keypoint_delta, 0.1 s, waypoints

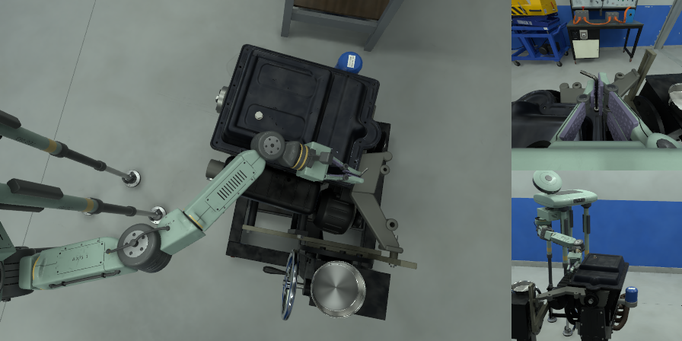R 250 866 133, 91 33 -25, -26 0 -96, 4. Camera 1885, 0 99 17, 100 0 0

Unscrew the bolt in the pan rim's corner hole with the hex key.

R500504498499500500502500508
